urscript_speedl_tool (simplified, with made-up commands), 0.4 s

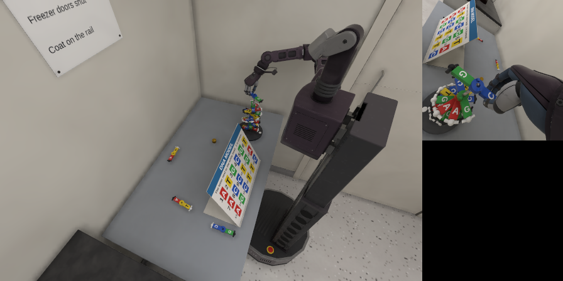R 199 693 952, 0 100 0, -84 -1 -54, 14, tips 12 25 104, 19 51 105, 5 52 105, -9 36 47, -18 35 43. Base. Camera 1752, -3 76 65, 100 5 0

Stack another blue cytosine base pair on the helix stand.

speedl(in_tool([0.002, 0.000, 0.006, 0.00, 0.00, 0.00]), a=5)
rq_move(254)
set_thumb([0.000, 0.000, 0.000])
set_index([0.000, 0.000, 0.000])
set_middle([0.000, 0.000, 0.000])
set_ring([0.000, 0.000, 0.000])
set_little([0.000, 0.000, 0.000])
set_base([0.000, 0.000, 0.000])
